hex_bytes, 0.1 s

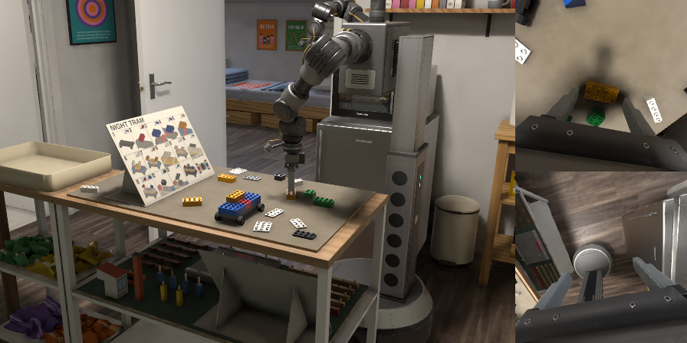R 272 286 2540, 0 100 0, 49 0 87, 110. L 119 580 1750, 0 100 0, 8 0 100, 79. Base. Camera 637, 0 29 96, 100 0 0

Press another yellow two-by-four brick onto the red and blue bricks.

80080080080080080000080080080080080080048E800800800
